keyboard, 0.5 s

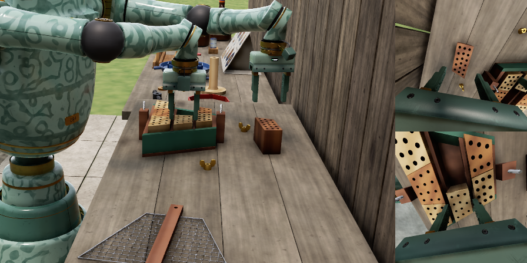R -22 427 1353, 0 100 0, 100 0 -2, 53. L 206 375 1374, 1 100 -2, -99 1 -13, 68. Base. Camera 518, 1 33 94, 100 -4 0

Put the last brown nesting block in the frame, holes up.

R> r63 s27 e12 x3
